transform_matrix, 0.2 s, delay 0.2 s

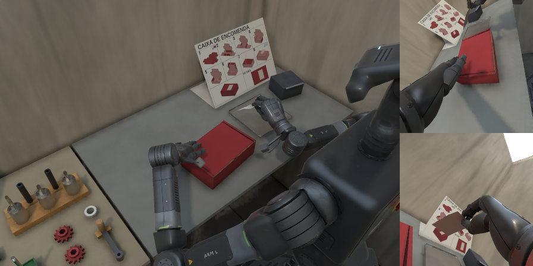R 472 -175 1024, 87 -26 -42, 44 -1 90, 0, tips 16 43 123, 25 52 125, 7 51 125, -10 43 56, -22 42 51. L 440 175 942, -4 -11 -99, -56 82 -6, 30, tips 55 -104 75, 26 -143 97, 4 -153 102, -18 -143 101, -40 -122 85. Base. Camera -142 593 1838, 55 -44 -71, -63 -78 0
right matrix: 0.236 0.436 0.868 0.472 0.966 -0.006 -0.260 -0.175 -0.109 0.900 -0.423 1.024; gripper: 0.000; thumb: 0.016 0.043 0.123; index: 0.025 0.052 0.125; middle: 0.007 0.051 0.125; ring: -0.010 0.043 0.056; little: -0.022 0.042 0.051
left matrix: -0.825 -0.563 -0.043 0.440 -0.557 0.824 -0.107 0.175 0.096 -0.064 -0.993 0.942; gripper: 0.030; thumb: 0.055 -0.104 0.075; index: 0.026 -0.143 0.097; middle: 0.004 -0.153 0.102; ring: -0.018 -0.143 0.101; little: -0.040 -0.122 0.085
base: 0.000 0.000 0.000

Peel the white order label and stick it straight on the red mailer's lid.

right matrix: 0.165 0.412 0.896 0.462 0.980 0.032 -0.196 -0.083 -0.109 0.911 -0.398 1.022; thumb: 0.022 0.076 0.104; index: 0.019 0.033 0.115; middle: 0.004 0.032 0.112
left matrix: -0.825 -0.563 -0.043 0.440 -0.557 0.824 -0.106 0.176 0.096 -0.064 -0.993 0.942; thumb: 0.056 -0.103 0.075; index: 0.026 -0.143 0.098; middle: 0.004 -0.153 0.103; ring: -0.018 -0.145 0.098; little: -0.040 -0.122 0.086
